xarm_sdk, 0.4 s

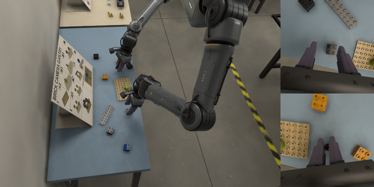R 362 -109 40, 30 13 -94, 41 -91 0, 15. L 326 202 83, 33 5 -94, 15 -99 0, 48. Base. Camera 414 840 1127, -12 -57 -82, -99 11 7
right.set_servo_cartesian([362.2, -109.3, 40.3, 179.9, -19.4, 24.1])
right.set_gripper_position(132)
left.set_servo_cartesian([326.1, 202.4, 83.0, 179.8, -19.2, 8.6])
left.set_gripper_position(436)
base.move(0.0, 0.0, 0.0)

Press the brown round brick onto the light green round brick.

right.set_servo_cartesian([331.9, -11.7, 63.1, 180.1, -19.1, 43.0])
right.set_gripper_position(61)
left.set_servo_cartesian([326.1, 203.0, 83.2, 179.8, -19.2, 8.6])
base.move(-0.2, 0.1, 0.0)
